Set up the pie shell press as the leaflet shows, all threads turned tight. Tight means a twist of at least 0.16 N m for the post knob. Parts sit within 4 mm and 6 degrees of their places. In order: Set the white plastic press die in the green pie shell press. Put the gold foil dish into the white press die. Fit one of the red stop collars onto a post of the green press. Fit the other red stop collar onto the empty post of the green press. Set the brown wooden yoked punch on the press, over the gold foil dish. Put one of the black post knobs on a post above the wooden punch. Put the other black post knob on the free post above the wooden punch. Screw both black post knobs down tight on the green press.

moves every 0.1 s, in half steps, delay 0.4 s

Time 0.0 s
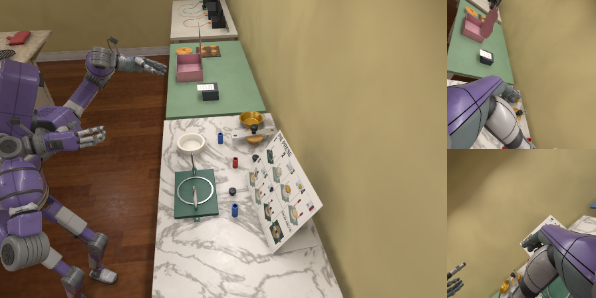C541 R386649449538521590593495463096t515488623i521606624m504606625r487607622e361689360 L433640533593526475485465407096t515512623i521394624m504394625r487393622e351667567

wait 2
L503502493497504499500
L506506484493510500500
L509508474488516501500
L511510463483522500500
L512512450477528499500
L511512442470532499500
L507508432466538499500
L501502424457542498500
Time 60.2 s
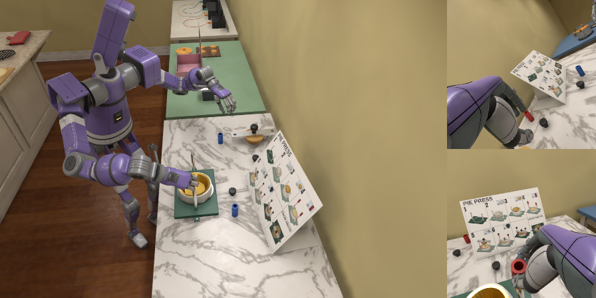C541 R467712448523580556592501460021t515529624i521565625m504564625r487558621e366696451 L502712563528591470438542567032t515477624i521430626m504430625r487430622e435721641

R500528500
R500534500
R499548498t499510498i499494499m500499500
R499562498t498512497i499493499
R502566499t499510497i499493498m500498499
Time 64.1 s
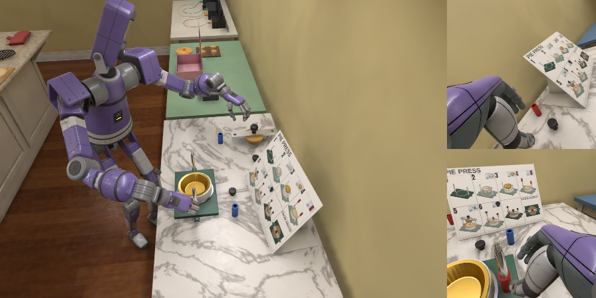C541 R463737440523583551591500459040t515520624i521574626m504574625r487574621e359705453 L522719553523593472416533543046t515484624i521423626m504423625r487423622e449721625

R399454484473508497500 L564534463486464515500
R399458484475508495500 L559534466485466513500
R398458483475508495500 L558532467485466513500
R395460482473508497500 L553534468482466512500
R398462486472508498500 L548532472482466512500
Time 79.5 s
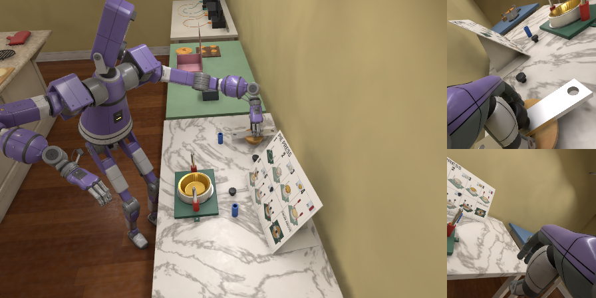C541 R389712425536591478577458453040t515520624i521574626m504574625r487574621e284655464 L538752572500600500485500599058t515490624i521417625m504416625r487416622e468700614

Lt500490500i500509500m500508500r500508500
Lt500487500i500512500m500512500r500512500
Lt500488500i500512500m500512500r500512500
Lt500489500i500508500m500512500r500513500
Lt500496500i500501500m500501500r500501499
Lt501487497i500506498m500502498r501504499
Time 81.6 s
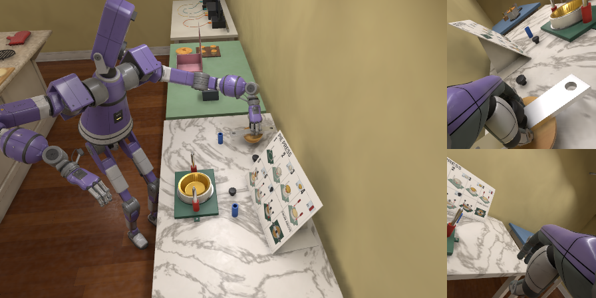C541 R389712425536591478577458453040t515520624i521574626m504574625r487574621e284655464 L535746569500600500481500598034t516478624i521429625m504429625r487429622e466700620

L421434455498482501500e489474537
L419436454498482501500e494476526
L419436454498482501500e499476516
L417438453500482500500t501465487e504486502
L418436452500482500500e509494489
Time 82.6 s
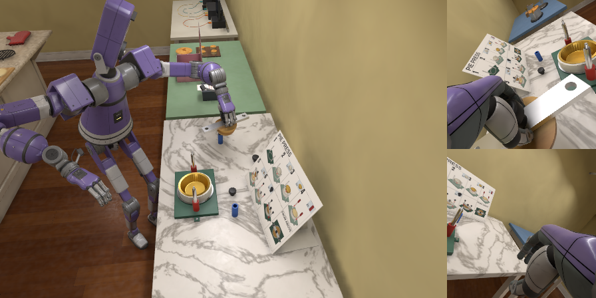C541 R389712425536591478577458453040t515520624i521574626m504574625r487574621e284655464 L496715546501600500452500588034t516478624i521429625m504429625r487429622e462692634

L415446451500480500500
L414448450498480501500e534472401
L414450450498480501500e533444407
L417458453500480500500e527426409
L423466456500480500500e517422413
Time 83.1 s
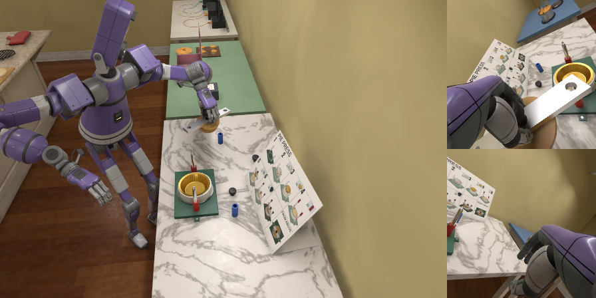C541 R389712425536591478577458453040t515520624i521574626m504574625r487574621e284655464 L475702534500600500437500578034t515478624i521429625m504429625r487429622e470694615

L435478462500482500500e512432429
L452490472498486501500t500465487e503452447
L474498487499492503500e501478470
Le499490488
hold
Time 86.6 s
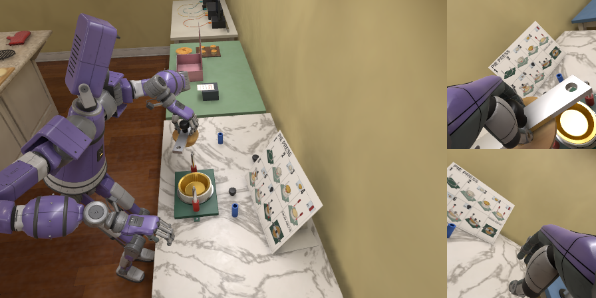C541 R452712383542591499591458498040t515520624i521574626m504574625r487574621e338655368 L459693497500600500401500516034t515478624i521429625m504429625r487429622e446674570

B513469533
L499496503 B513471532
B512473529
B511476526
B509478523
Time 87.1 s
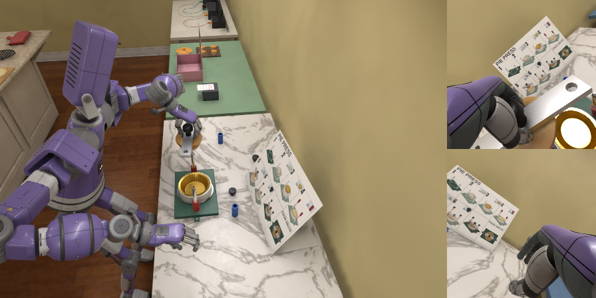C541 R471712378542591505590458510040t515520624i521574626m504574625r487574621e361655347 L463693491500600501400500502034t515478624i521429625m504429625r487429622e440675562

B508481520
B506484516
B505488513
B504491510
B502494506
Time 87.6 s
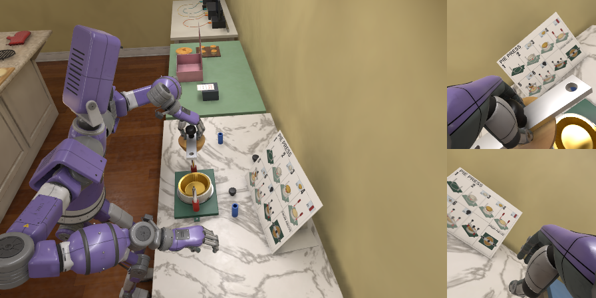C541 R485712376541591509589458518040t515520624i521574626m504574625r487574621e380655334 L466693488500600501400500493034t515478624i521429625m504429625r487429622e437674556

B501497503
hold
Lm502511496
hold
hold
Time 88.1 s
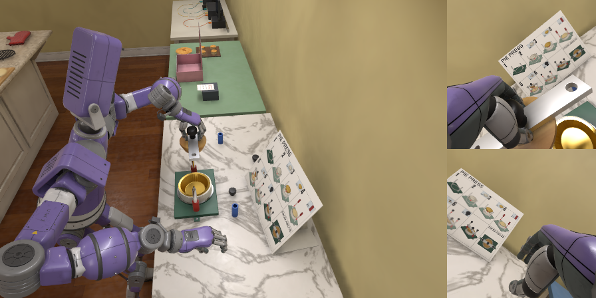C541 R490712376541591510588458522040t515520624i521574626m504574625r487574621e388655329 L467693487500600501401500489034t515478624i521429625m504429625r487429622e435674553

hold
L498514489e501498502
L496534481e502494499
L496556469e505488497
L496568462e509482492
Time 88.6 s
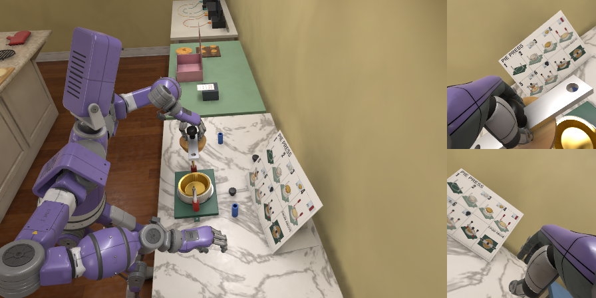C541 R490712376541591510588458522040t515520624i521574626m504574625r487574621e388655329 L467693487500600500401500489034t515478624i522429625m506429625r488429622e435674553

L493578458e515484483
L496576462e518504480
L496566469e517520479
L496550481e510526486
L499522491499500498500t502465487i498520494e503514493
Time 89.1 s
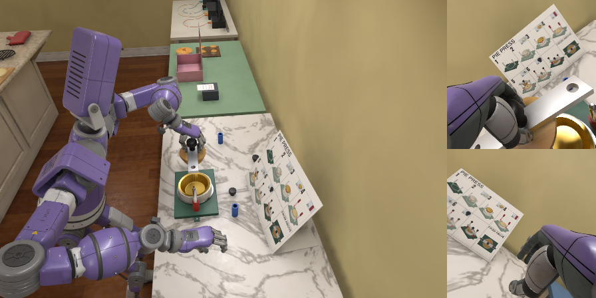C541 R490712376541591510588458522040t515520624i521574626m504574625r487574621e388655329 L466708480500600501401500489034t514478624i522429625m506429625r488428622e437672551

Le500506500
hold
hold
hold
L500498500
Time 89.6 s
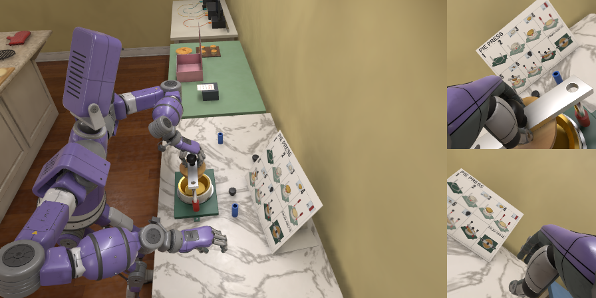C541 R490712376541591510588458522040t515520624i521574626m504574625r487574621e388655329 L466719475500600500401500489034t515478624i521429625m506429625r488429622e439676548

L500502500
L500506500500502500500
L500508500
L500508500501502502500
L500508500
L500508500
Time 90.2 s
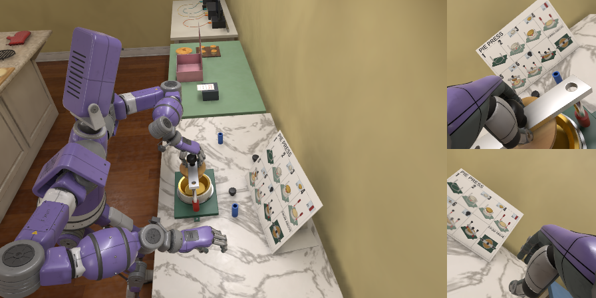C541 R490712376541591510588458522040t515520624i521574626m504574625r487574621e388655329 L466720475500600500401500489034t515478624i520429625m506429625r487429622e439677548

L500508500
L498508501
L498508501
L500508500
L500508500
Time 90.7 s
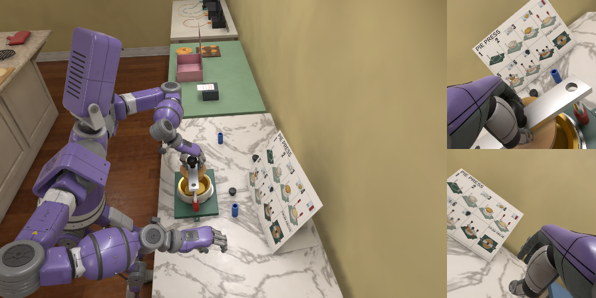C541 R490712376541591510588458522040t515520624i521574626m504574625r487574621e388655329 L466723475499600501400500490034t515478624i520429625m506429625r487429622e439679548

L500508500
L500508500
L500506500
hold
hold
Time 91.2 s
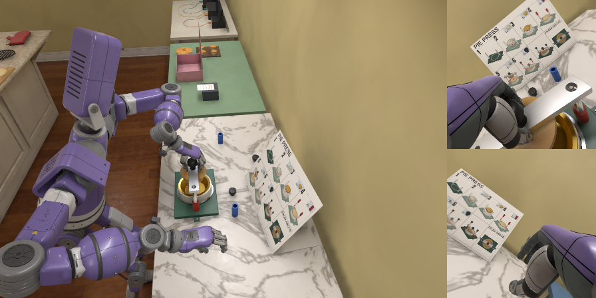C541 R490712376541591510588458522040t515520624i521574626m504574625r487574621e388655329 L466726475499600501400499490034t515478624i520429625m506429625r487429622e439680548

L500498500t503465487i500520494m499511497r500506498
hold
L500500500
L500514500
L500534500e495516503
L500550500498500501500e492524503
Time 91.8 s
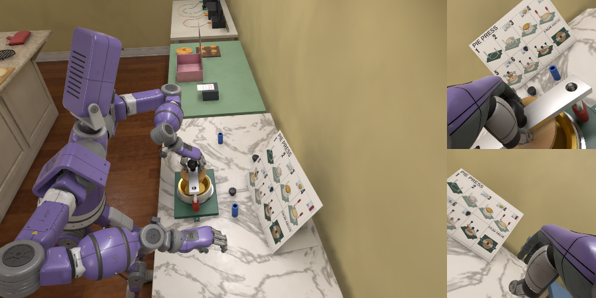C541 R490712376541591510588458522040t515520624i521574626m504574625r487574621e388655329 L466728475499600501400500490034t515478624i520429625m505429625r487429622e438681548

L500552500e492526503
L498550501e494528502
L500542500499502498500e493522500
L499530498e494516499
L499520498e496510498
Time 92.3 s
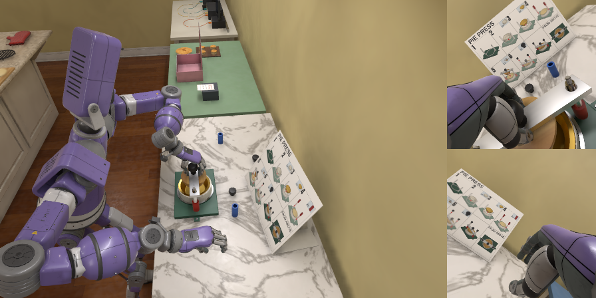C541 R490712376541591510588458522040t515520624i521574626m504574625r487574621e388655329 L466735475499600500400499491034t515478624i520429625m504429625r487429622e437686549

Le501504497
L500500500
hold
Lr501504499
L500502500t501473491i500515496m500508497r500503499
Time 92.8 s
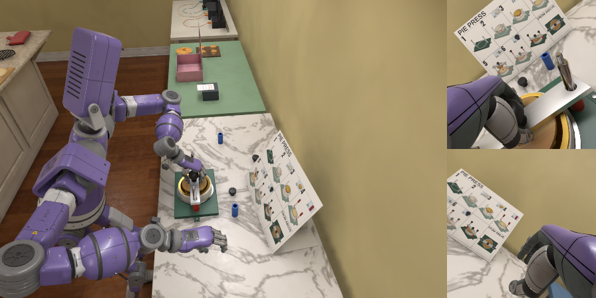C541 R490712376541591510588458522040t515520624i521574626m504574625r487574621e388655329 L466745475500600499400500492034t515478624i520429625m504429625r487429621e436690549

Lt500491498i500505499m500503499r500501500
Lt500501500i500499500m500499500r499500500
Lt500501500r500499500
Lt500501500i500498500m500498500r500498500
Lt500501500i500498500m500497500r500497500
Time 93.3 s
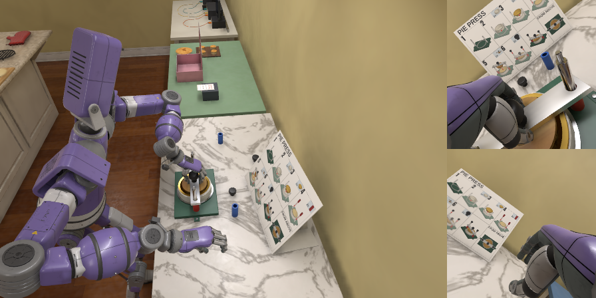C541 R490712376541591510588458522040t515520624i521574626m504574625r487574621e388655329 L466745475500600499400500492035t515478624i521429625m504429625r487429621e436690549

Lt500506500i500494500m500494500r500494500
Lt500510500i500487500m500488500r501489500
Lt500508500i500487500m500487500r501492500
Lt500504500i500489500m500490500
R501500504500498500500t500498500i500502500m500502500r500502500 L500496500i501500500m500494500
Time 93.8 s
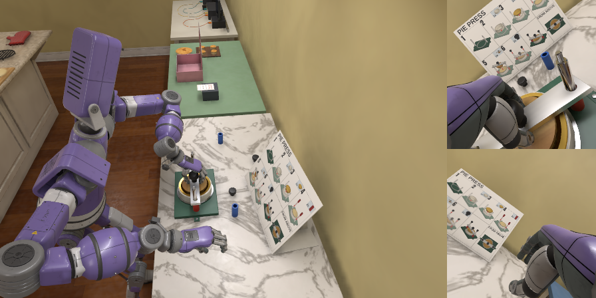C541 R490712376541591510588458522040t515520624i521574626m504574625r487574621e388655329 L466745475500600499400500492042t515482624i521425625m504425625r487425621e436690549

R505500521499492503500t500495500i500505500m500505500r500505500 L500476500t500499500i500505500
R509502545499484503500r500505500 L500452500i500506500m500502500
R513506569499476503500 L500434500m500506500
R516512584500470500500 L501430502e508456502
R519516594500464500500 L506436508
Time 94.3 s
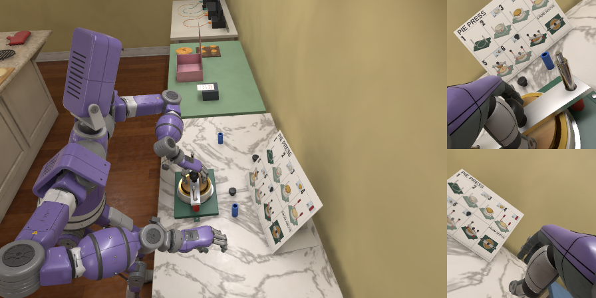C541 R490712377541591511588458523042t515519624i521575626m504575625r487576621e388655329 L466744475499600499400499492063t515490625i521413625m504411625r488417621e436690549

R521518597500462500500 L511446519
R521522597500462500500 L520452540502500499500
R520526603498462501500e572624533 L529446560501500494500
R523528603497462502500e581604546 L533448579502500492500
R523528603495464503500e586584557 L532452592500502490500
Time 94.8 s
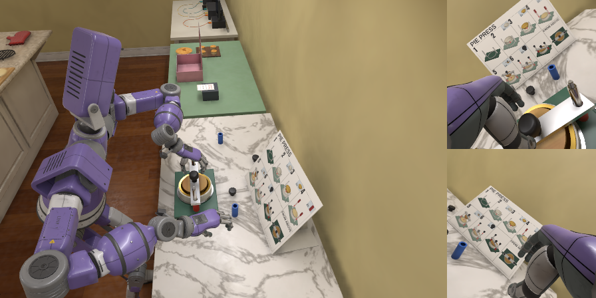C541 R494715399535592521579460546049t515515624i521579626m504579625r487580621e402672329 L467728477500600499400499492057t515489624i521417625m504417625r488417621e436680551

R524534602493464507500 L529460602500502486500
R525534599490464507500 L525468607501502480500
R525538599487464509500 L518478611501502477500
R524536595485468510500 L513484610502502474500
R525538592482470510500 L507490612501504473500
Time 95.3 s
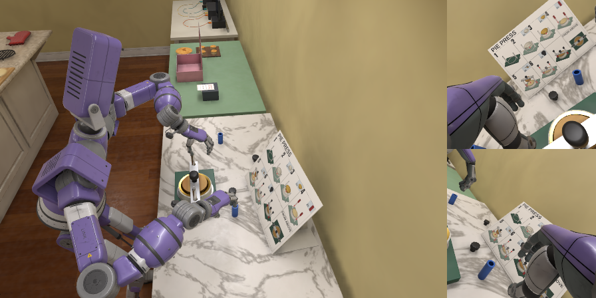C541 R499723425524593527561464570049t515515624i521579626m504579625r487580621e422698342 L474715497507600500401507493057t515489625i521417625m504417625r488417621e420673567

R526542591481470508500 L499496615501504473500
R527546588478472508500 L489494614502506474500
R525548582478472508500 L481490610501508480500
R523548576480474506500 L474496600500510486500
R521548566482476505500 L473504587500510490500e405484493
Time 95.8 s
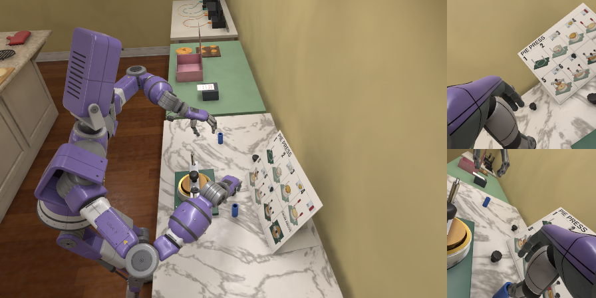C541 R504733450508598519540480590049t515515624i521579626m504579625r487580621e443706366 L478711526529596501404529496057t515489625i521417625m504417625r488417621e388672579

R516546552485480503500 L477514572500506493500
R511536534488486501500 L486518551498502494500
R505522518494492499500 L494516526
L498506508
R502502499
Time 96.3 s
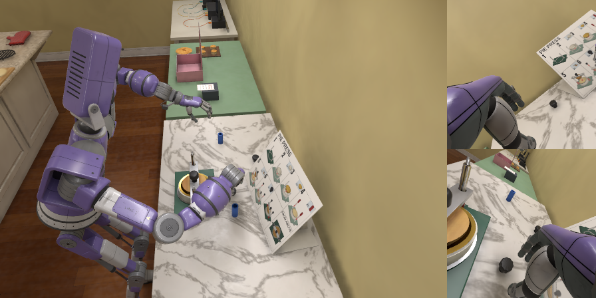C541 R509745467500600503519497598049t515515624i521579626m504579625r487580621e455704391 L472711550541591499409541503057t515489625i521418625m504417625r488417621e361668579

R501500497500500500500
hold
hold
R495514513
R488528525
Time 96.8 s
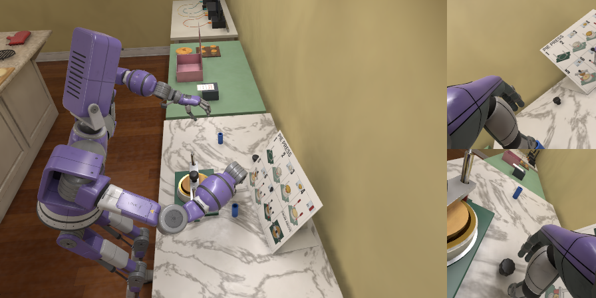C541 R510748470500600500515500599049t515515624i521579626m504579625r487580621e456704395 L471713553542591499409542503057t515489625i521418625m504417625r488417621e358667578

R485540527
R491540518
R495540511
R499534506
R498522501500502500500
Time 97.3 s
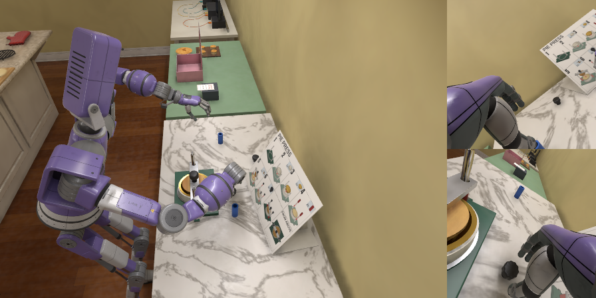C541 R508753473500600500515500599049t515515624i521579626m504579625r487580621e455706397 L471713553542591499409542503057t515489625i521418625m504417625r488417621e359667578

hold
R500500500
Rt500504500i500497500m500497500r500497500
Rt500510500i500491500m500491500r500492500
Rt500512500i500488500m500488500r500488500
